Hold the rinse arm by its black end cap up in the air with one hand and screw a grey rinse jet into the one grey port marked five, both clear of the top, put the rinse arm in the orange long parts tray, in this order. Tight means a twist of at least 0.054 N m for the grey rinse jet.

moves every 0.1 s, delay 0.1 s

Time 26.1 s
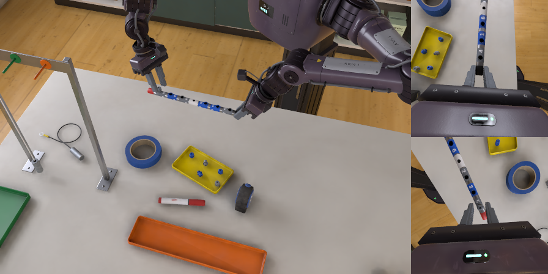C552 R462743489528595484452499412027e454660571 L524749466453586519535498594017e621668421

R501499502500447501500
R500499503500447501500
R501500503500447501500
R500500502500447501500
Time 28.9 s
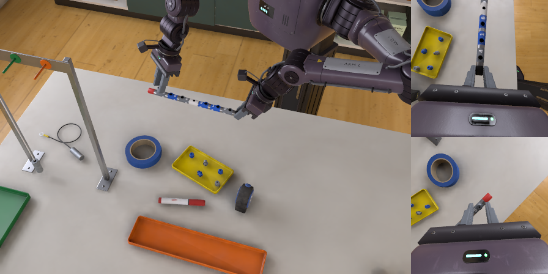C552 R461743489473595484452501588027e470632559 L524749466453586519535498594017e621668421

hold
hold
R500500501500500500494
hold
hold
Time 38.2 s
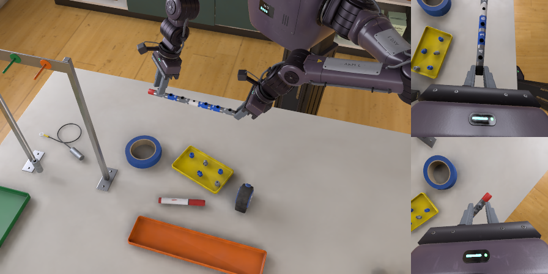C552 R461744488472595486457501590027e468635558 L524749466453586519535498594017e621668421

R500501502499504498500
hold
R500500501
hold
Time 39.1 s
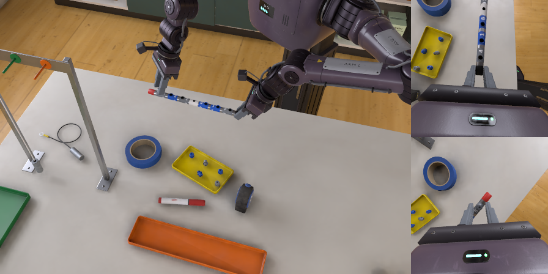C552 R461745489473595485461503592023e467635559 L524749466453586519535498594017e621668421

R500500501500500500494
R500499502500500500494
R501499502500500500495
R501499501500500500496
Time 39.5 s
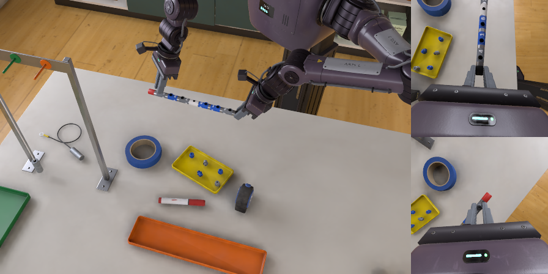C552 R461745489473595486461503592012e467635559 L524749466453586519535498594017e621668421

hold
R500500501500500500496
R500500502500502500500
R500499502500511500500
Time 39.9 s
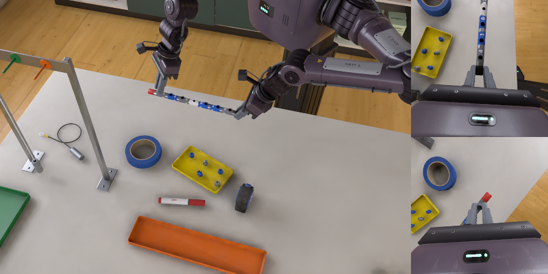C552 R461745488473595486461502592011e467635558 L524749466453586519535498594017e621668421

R500499502500523500497
R500500502501535500497
R500499501501544499500
R501499502501550499500
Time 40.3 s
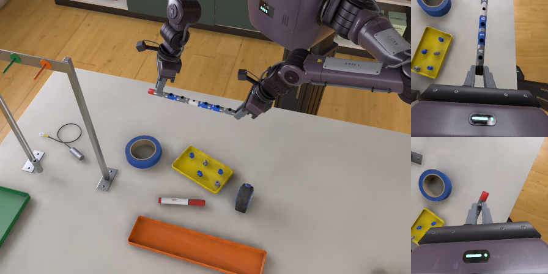C552 R461745489470595499501501600010e469638549 L524749466453586519535499594017e621668421

R501500503501552499500
R501500503501553500500
R501500503501553500500e508510478
R501500503501552499500e510504481
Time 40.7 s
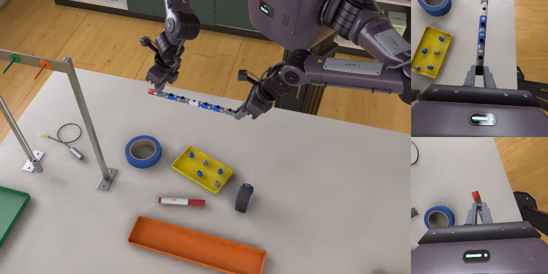C552 R461745489478596519565500576010e470644542 L524749466452586519535498594017e621668421

R501499502501552500500e506506486
R502499502501553500500e501508491
R501500501501553500500e497509498
R501499501501553500500e491511505
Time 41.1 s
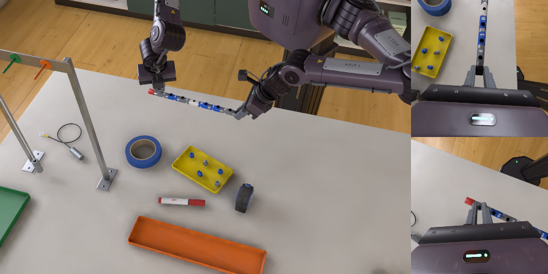C552 R462745490501595530600498505010e472646536 L524749466453586519535498594017e621668421

R501500501501553499500e486511513
R501500501501552499500
R501499501501552500500e479515528
R502499501501553500500
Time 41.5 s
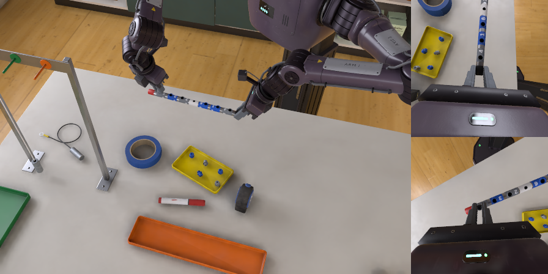C552 R462745489526595519565497424010e463652547 L524749466453586519535498594017e621668421

R502500501501553499500
R501500500501553499500
R500499500501553499500e486520543
R500499500501553498500
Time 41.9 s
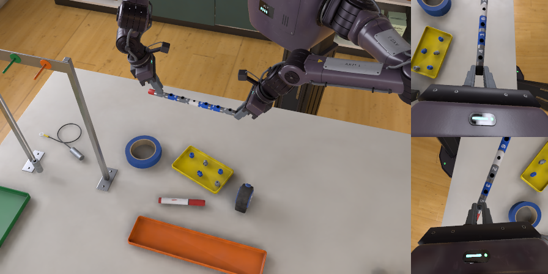C552 R462745489533594498500498400010e455659562 L524749466453586519535498594017e621668421

R501499500501553498500
R501500500501554499500e498515532
R500499499501554499500
R500499499501553498500
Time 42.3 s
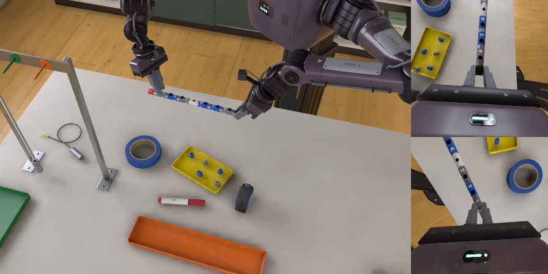C552 R462745489520594473420500440010e453668582 L524749466453586519535498594017e621668421

R500499500501553498500
R500499501501553498500e500500497
R500500501501552498500
R500500501501551498500
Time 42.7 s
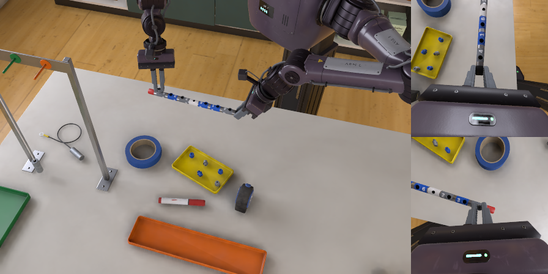C552 R461745488499594467400502506010e452670584 L524749466452586519535498594017e622668421

R500500501501548498500
R500499501500539499500e501492473
R501499501500529499500e503484477
R501498502500516500500
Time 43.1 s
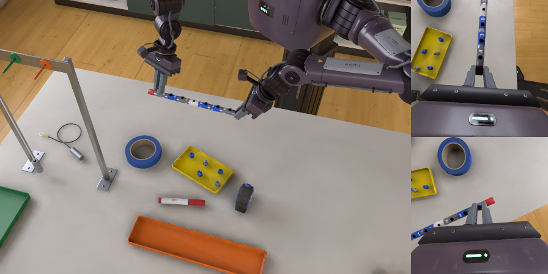C552 R461746488479595477431502573010e453666572 L524749466452586519535498594017e622668421

hold
hold
hold
R501499501500500499517
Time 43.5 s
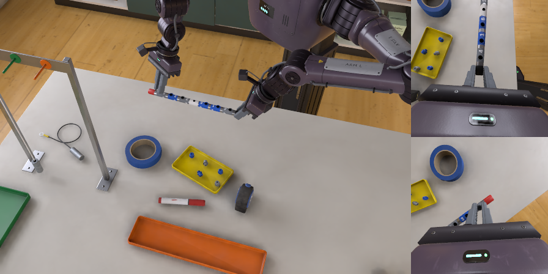C552 R461745489476595479438502579010e453665571 L524749466452586519535499594017e622668421

hold
hold
R501499501
hold
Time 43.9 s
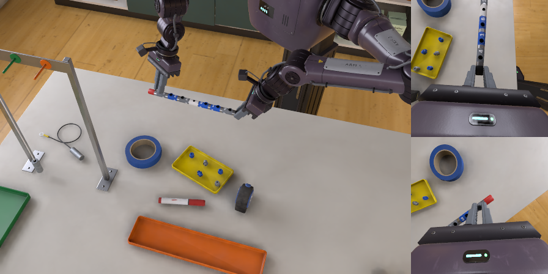C552 R461745488477595479438502579021e453665571 L524749466452586519535498594017e621668421

hold
R500500501499498500500
R501500501499489501500
R502500501499478501500
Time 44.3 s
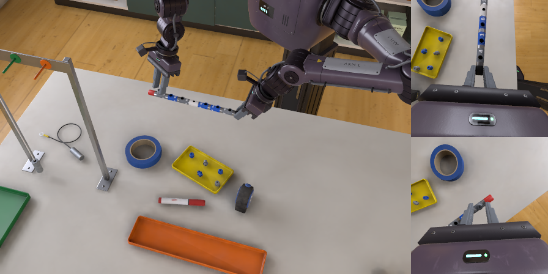C552 R461745488478595478436503576027e453666573 L524749466453586519535498594017e621668421

R501500501500467500500
R501499501501458499500e500502520
R501500501503452500500
R502500500504449501500
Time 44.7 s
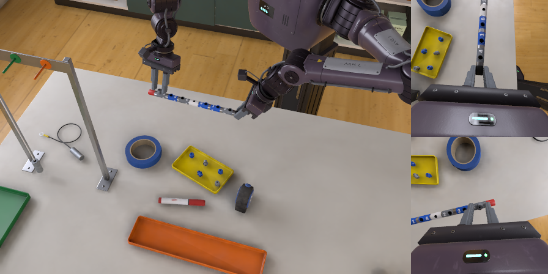C552 R461745488490595471409503541027e453667580 L524749466453586519535498594017e621668421

R503500500505448501500e501492489
R502500501506448502500
R502499501506448505500
R502500502505448506500e505484470
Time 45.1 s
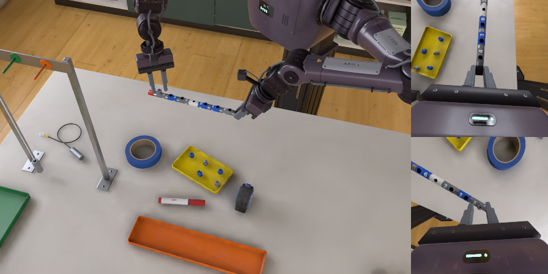C552 R462746489510597478407501464027e453664577 L524749466453586519535498594017e621668421

R501500502504448507500
R500500502503449508500
R500500502502449508500
R500500502500448508500e508485483
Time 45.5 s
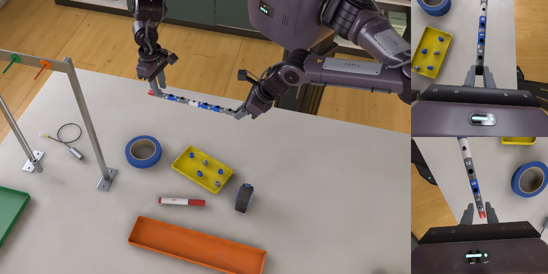C552 R462746489510599493460498408027e455657566 L524749466453586519535498594017e621668421

R500500502499449507500
R500500502498449505500
R500499501498448504500e506488495
R500500501498448503500
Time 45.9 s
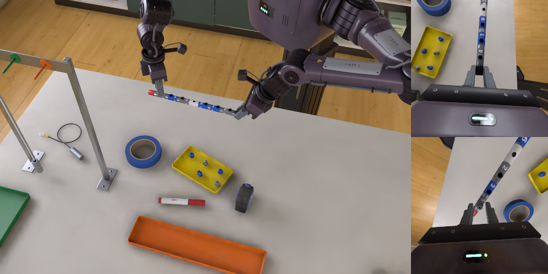C552 R462747489503600498546497411027e459650561 L524749466453586519535498594017e621668421

R501500501498449502500
R501499501499449501500e502497497
R501499501499448501500
R500500501499448501500e500500498
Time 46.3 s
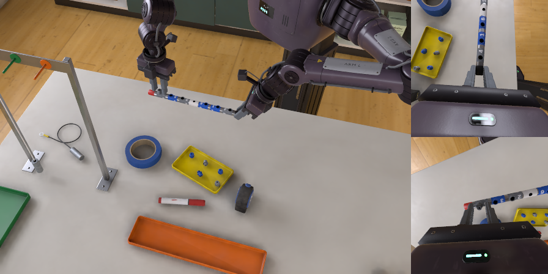C552 R462746489502600498592497461027e460647560 L524749466453586519535498594017e621668421

R500500501499448501500
R500500501499449501500e499502498
R501499501498451502500
R501499502499454501500e500500500
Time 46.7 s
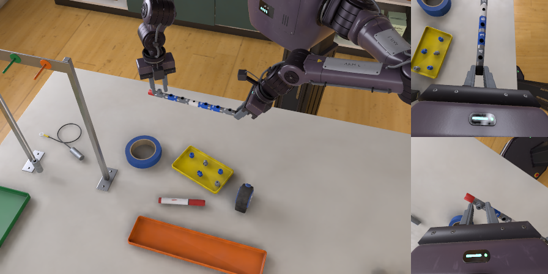C552 R462747489502600498589499546027e460647560 L524749466453586519535498594017e621668421

R500499502499462501500e499504498
R500500501499472501500
R500500501500485500500
R501499501500495500500
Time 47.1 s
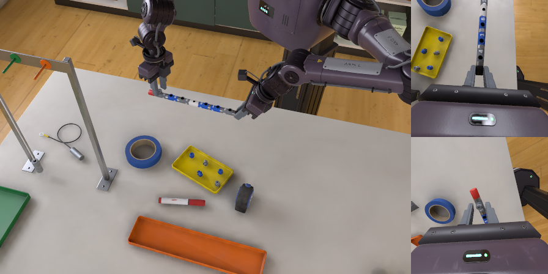C552 R461747489502600497554501584027e460647560 L524749466453586519535498594017e621668421

hold
hold
R501499501500500500473
hold
hold
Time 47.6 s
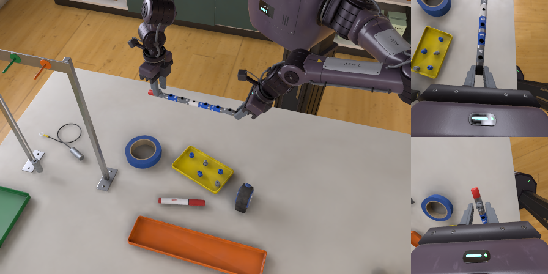C552 R462747489502600497553501585027e460647560 L524749466453586519535498594017e621668421

hold
hold
hold
R500500502500505500500
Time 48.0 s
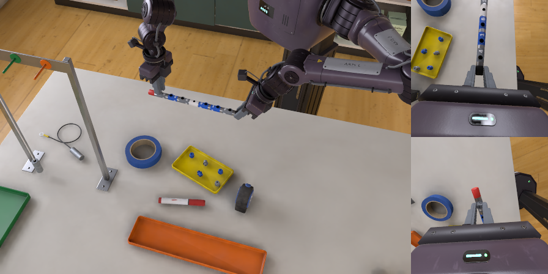C552 R462747489502600497553501585013e461647560 L524749466453586519535498594017e621668421

R500500502500525499500
R500500501501547498500
R500500501501557497500 L500499501500499501500
R501499501501558498500
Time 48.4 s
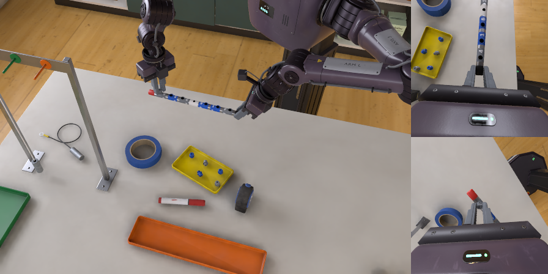C552 R461747489503600497591498540013e458651561 L524749466453586519535499594017e621668421

R502499502502558498500
R502499501502559498500
R502500501501559498500e497510500
R502500501501558498500e500501499 L500499501
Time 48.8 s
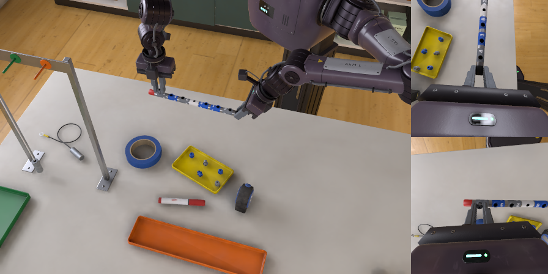C552 R462747489503600497589496454013e456656562 L524749466452586519535499594017e621668421

R501499501501558498500
R502499500502558498500e501499497
R502500500502559498500
R501499499501558498500e501499497
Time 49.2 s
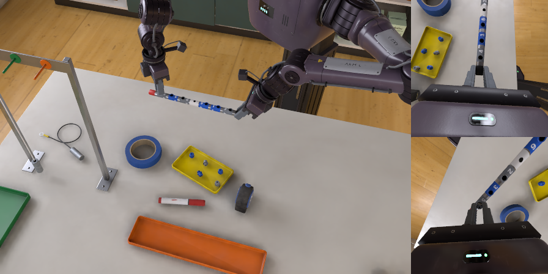C552 R462747489503600498519497402013e456657562 L524749466452586519535499594017e622668421

R502499500501558498500e501498498
R502498500501556499500
R502499501501546499500e501499497
R502500500501534498500
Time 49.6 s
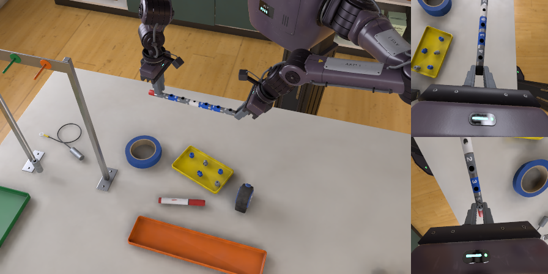C552 R462747489502600497448499415013e456657562 L524749466452586519534499594017e622668421

R501499500500528499500
R502500500500528499500e499503498
R501499500501528499500e501497497
R501499500501528499500e502495496
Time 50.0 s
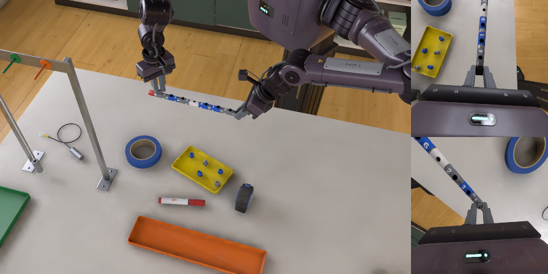C552 R462747489503600497416501446013e456657562 L524749466452586519534499594017e621668421

R501499500500528499500
R501499501500526499500
R501500502500516499500
R501499501500506500500
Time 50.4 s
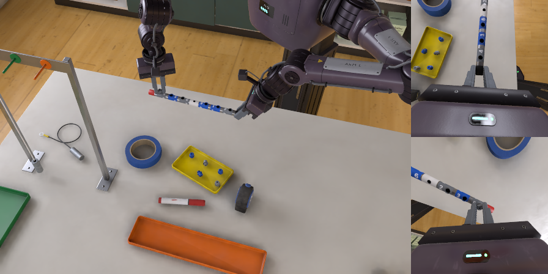C552 R462747489503600497402502482013e456657562 L524749466452586519535499594017e621668421

R501499501
hold
R501499501500500500519
hold
hold
